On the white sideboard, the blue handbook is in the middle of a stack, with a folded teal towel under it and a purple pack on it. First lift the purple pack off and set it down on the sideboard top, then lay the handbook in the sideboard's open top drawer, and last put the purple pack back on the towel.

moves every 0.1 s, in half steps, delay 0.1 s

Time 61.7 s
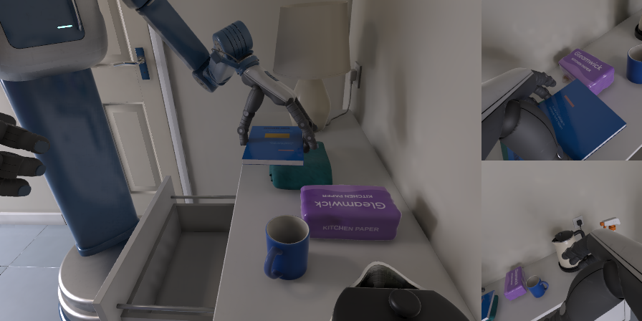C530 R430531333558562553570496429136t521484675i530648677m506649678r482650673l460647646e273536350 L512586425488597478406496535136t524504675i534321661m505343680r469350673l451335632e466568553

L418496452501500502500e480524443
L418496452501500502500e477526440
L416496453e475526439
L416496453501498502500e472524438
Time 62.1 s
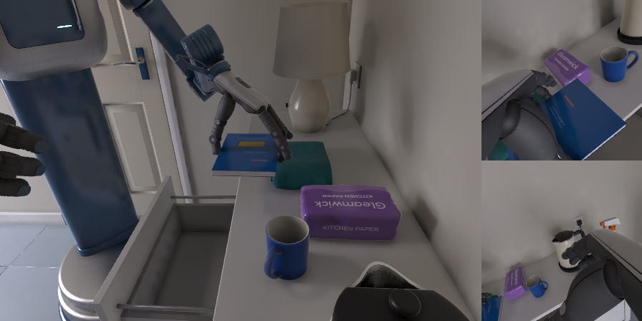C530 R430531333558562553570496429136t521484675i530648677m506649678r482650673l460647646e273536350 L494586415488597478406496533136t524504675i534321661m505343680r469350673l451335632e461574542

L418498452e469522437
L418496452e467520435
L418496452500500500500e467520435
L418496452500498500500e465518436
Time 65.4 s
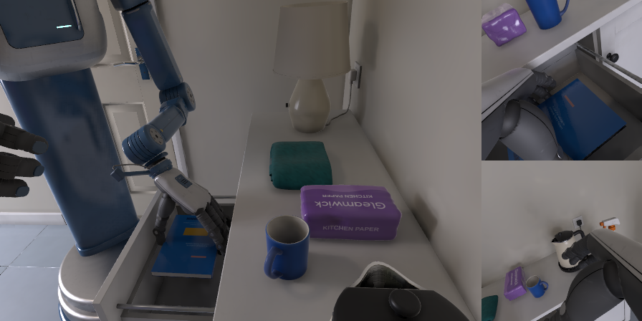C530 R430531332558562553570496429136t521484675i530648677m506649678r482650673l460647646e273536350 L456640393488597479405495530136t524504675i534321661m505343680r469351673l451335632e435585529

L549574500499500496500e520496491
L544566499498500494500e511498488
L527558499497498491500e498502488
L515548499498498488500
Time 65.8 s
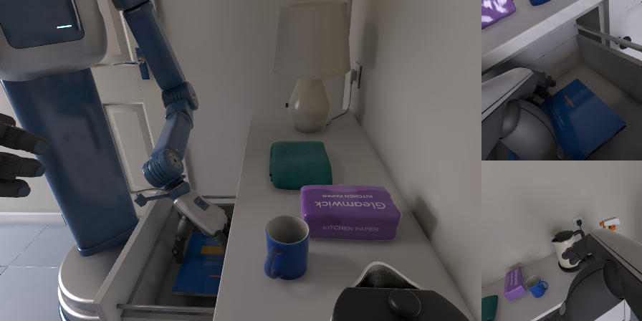C530 R430531333558562553570496429136t521484675i530648677m506649678r482650673l460647646e273536350 L465657392490597479405497531136t524504675i534321661m505343680r469350673l451335632e437584529

L505538502498498488500
L503526503499500490500
L503512501
hold
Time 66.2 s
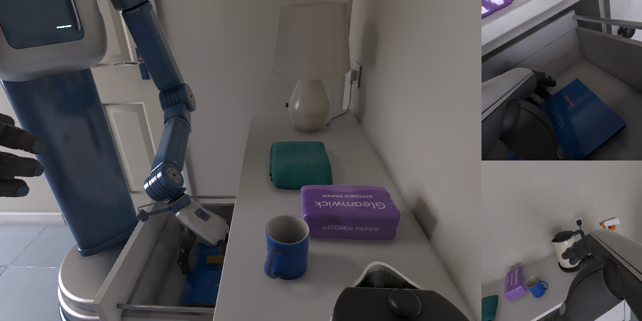C530 R430531332558562553570496429136t521484675i530648677m506649678r482650673l460647646e273536350 L467665392496597478405503530136t524504675i534321661m505343680r469351673l451335632e435585527

hold
hold
L499496503
hold
L501498502
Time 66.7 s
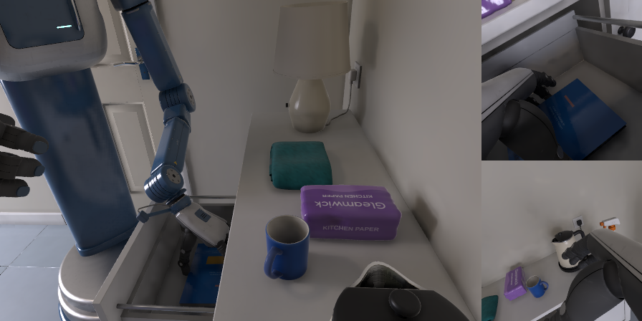C530 R430531332558562553570496429136t521484675i530648677m506649678r482650673l460647646e273536350 L467665392497597477405504530136t524504675i534321661m505343680r469351673l451335632e435585527

L501502502
L501506502
L501508502
L501506502
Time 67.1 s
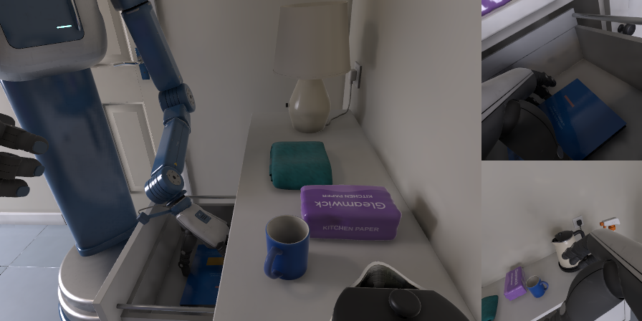C530 R430531332558562553570496429136t521484675i530648677m506649678r482650673l460647646e273536350 L467667392497597477405504530136t524504675i534321661m505343680r469351673l451335632e435585527

L501506502499498498500
L501508502
L499508503
L499498503500500500500
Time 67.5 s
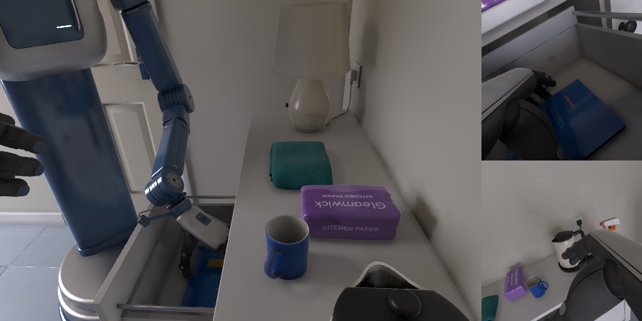C530 R430531333558562553570496429136t521484675i530648677m506649678r482650673l460647646e273536350 L467668392498597477405505530136t523504675i534321661m505344680r469351673l451335632e434585526

hold
hold
hold
hold
hold
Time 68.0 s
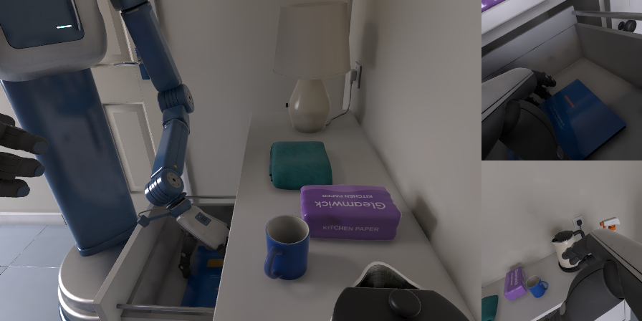C530 R430531333558562553570496429136t521484675i530648677m506649678r482650673l460647646e273536350 L467668392498597477405505530136t523504675i534321661m505343680r469351673l451335632e434585526

L499496504t499500500m500483494r496484494
Lt499500500r495484494
Lt500501500m501483494r494485493
L501500502m500487495r496485492
Lm500489495r504484492
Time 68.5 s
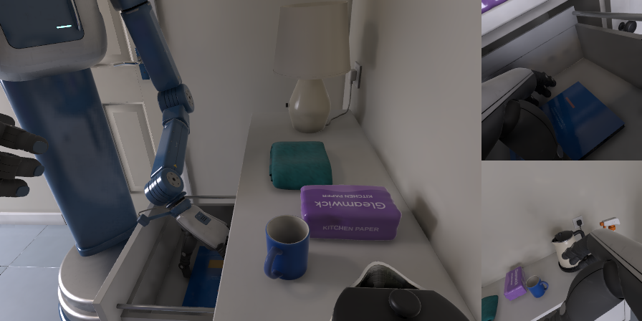C530 R430531332558562553570496429136t521484675i530648677m506649678r482650673l460647646e273536350 L467668392498597477405505530136t523504675i534321661m505328674r466336668l450334632e434585526

Lm500490496r509485492
Lm501494497r508490495
Lr506495497
hold
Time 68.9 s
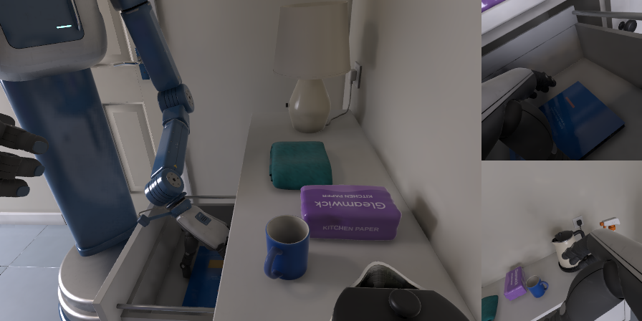C530 R430531333558562553570496429136t521484675i530648677m506649678r482650673l460647646e273536350 L467668392498597477405505530136t523505675i534321661m505313668r473316658l451334632e434585526

Lm500499500r503500500
Lm500499500r502500500
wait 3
L500498500r501500500
hold
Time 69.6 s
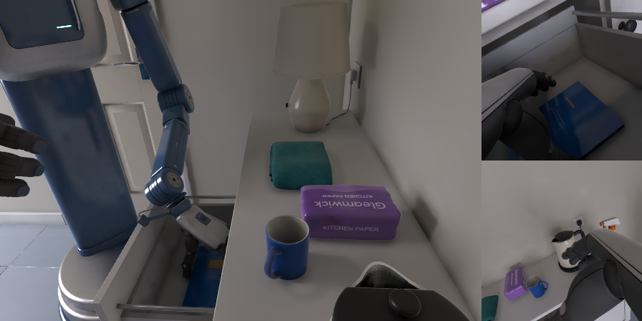C530 R430531333558562553570496429136t521484675i530648677m506649678r482650673l460647646e273536350 L467668392498597477405505530136t523504675i534321661m506311668r477315657l451334632e434585526

hold
hold
L494476502t498503501i496539517m500543510r504539516l509521515
L489450504m500544510r504541516l509522516
L474428505t499502501m500532505r503530510
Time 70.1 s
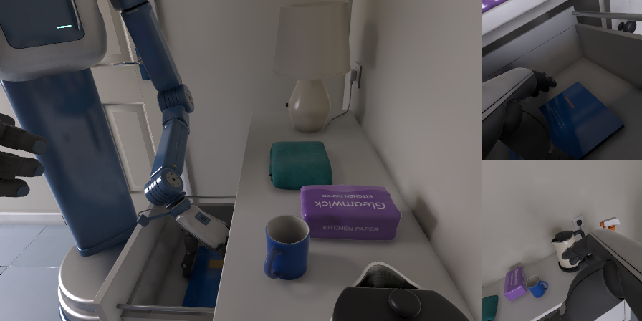C530 R430531332558562553570496429136t521484675i530648677m506649678r482650673l460647646e273536350 L467667392498597477405505530136t523505675i532331667m506324673r479325663l454340637e434586526

L460418506r501509502e496500512
L449408505m500505500r500505500l500503502e493500509
L453402506t500500501i500502500m500502500e491502503
L465398504t500501500i501500500m500503500e494502496
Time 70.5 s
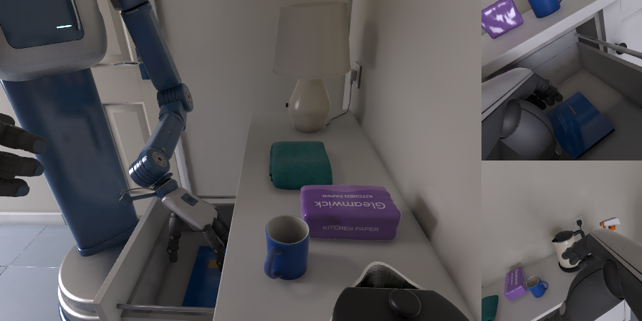C530 R430531333558562553570496429136t521484675i530648677m506649678r482650673l460647646e273536350 L459650393498597477405505529127t522506677i530360678m506357678r482357673l460357648e432586530

L477394502i500499500e502500489
L490390501e509500482
L496390501e511500477
L503390501500498500500e510500469
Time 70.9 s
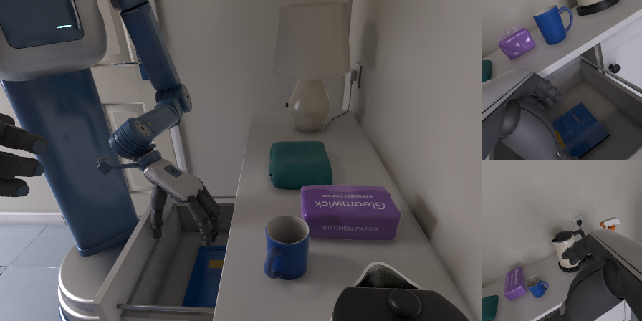C530 R430531332558562553570496429136t521484675i530648677m506649678r482650673l460647646e273536350 L454627393498597477405505529126t521507677i530360678m506359678r482359672l460359649e431586530

L510390499497494499500e508500463
L525404500493484498500e501500460
L540420499490474495500e516496461
L545436497487468494500e531492462
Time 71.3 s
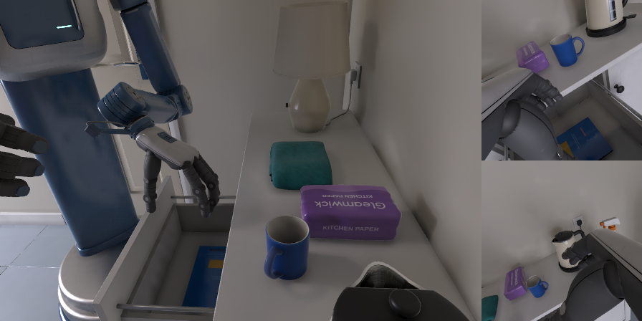C530 R430531333558562553570496429136t521484675i530648677m506649678r482650673l460647646e273536350 L455607393500597475404507526127t521507677i530360678m506359678r482359672l460359649e432586524

L550448497487466492500e520496461
L550454497487466492500e499500460
L547454496487466492500e487500458
L547454496485464493500e488498453
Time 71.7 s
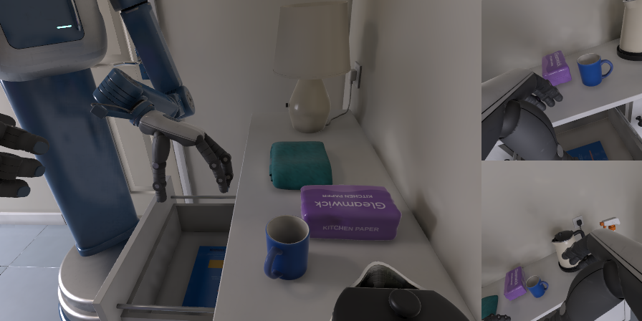C530 R430531333558562553570496429136t521484675i530648677m506649678r482650673l460647646e273536350 L467593392513593466401513499127t521507677i530360678m506359678r482359672l460359649e435585517

L548458498485464493500
L550460497487466492500
L551462495486466490500
L553470494486464490500
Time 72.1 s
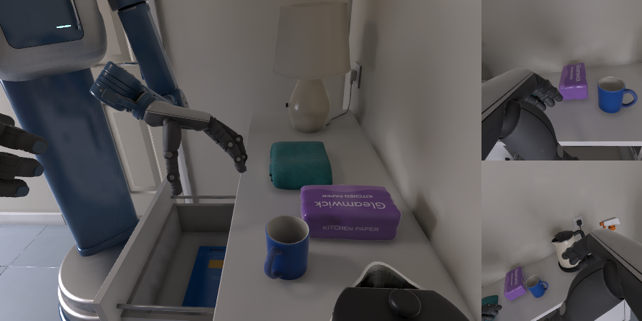C530 R430531332558562553570496429136t521484675i530648677m506649678r482650673l460647646e273536350 L478584390527588461405516472127t521507677i530360678m506359678r482359672l460359649e432585508

L551476495487464492500
L553480494487464492500e501490449
L553486494486466490500
L557490495484466491500
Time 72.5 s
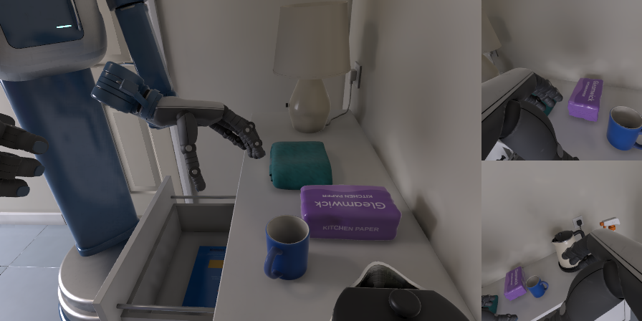C530 R430531333558562553570496429136t521484675i530648677m506649678r482650673l460647646e273536350 L489579389540583461415517450127t521507677i530360678m506359678r482359672l460359649e431584498

L557496495485466493500
L557500493487466492500
L557506493487466492500
L559508492485466493500e520478447
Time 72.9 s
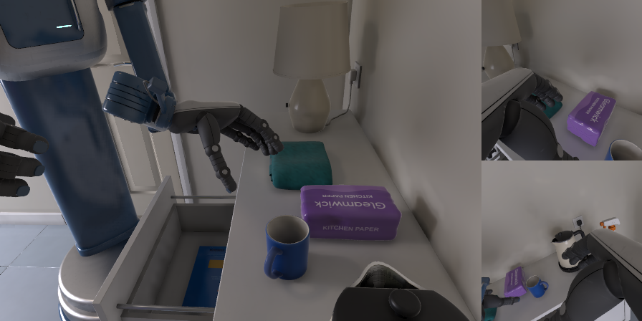C530 R430531333558562553570496429136t521484675i530648677m506649678r482650673l460647646e273536350 L503577387556575465434515426127t521507677i530360678m506359678r482359672l460359649e430581488

L559510492485466493500e535474448
L561508493487466492500e543470447
L559508492487466492500e545466446
L557506493485468495500e538462444
